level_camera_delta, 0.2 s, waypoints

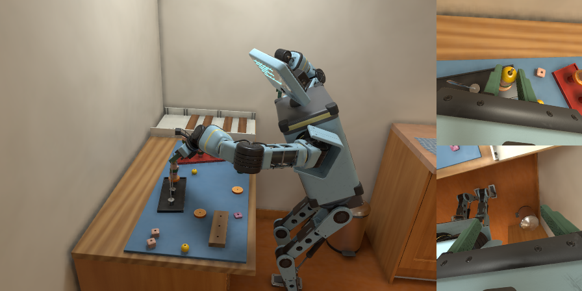R 361 565 1831, 0 100 0, 9 0 100, 110. L -184 727 1313, -66 71 26, 36 -1 93, 27. Base. Camera 1761, 1 45 89, 100 -2 0

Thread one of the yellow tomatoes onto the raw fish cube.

R500500500 L500505500500500500498 B500500500
